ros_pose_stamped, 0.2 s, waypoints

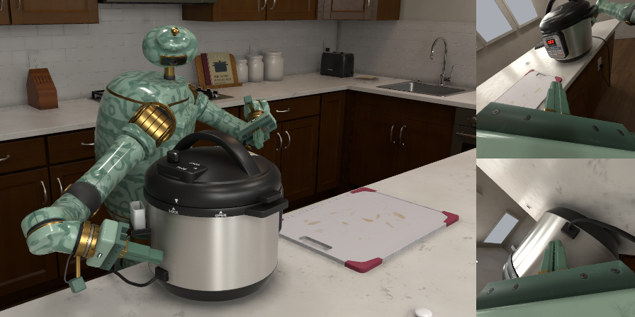R 202 -729 1014, 88 31 -36, -47 48 -74, 1. L 378 -136 1090, 8 -96 -28, -83 10 -55, 0. Camera 430 -1645 1492, -7 96 -28, 100 8 1
right_pose: {position: {x: 0.2021, y: -0.7295, z: 1.0141}, orientation: {x: -0.485, y: 0.668, z: -0.161, w: 0.541}}
right_gripper: {position: 0.0009}
left_pose: {position: {x: 0.3777, y: -0.1355, z: 1.0904}, orientation: {x: 0.397, y: -0.695, z: 0.543, w: 0.254}}
left_gripper: {position: 0.0000}

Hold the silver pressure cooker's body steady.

right_pose: {position: {x: 0.2165, y: -0.7221, z: 1.0174}, orientation: {x: -0.489, y: 0.664, z: -0.160, w: 0.543}}
right_gripper: {position: 0.0050}
left_pose: {position: {x: 0.3804, y: -0.1329, z: 1.0897}, orientation: {x: 0.398, y: -0.694, z: 0.543, w: 0.256}}
left_gripper: {position: 0.0004}
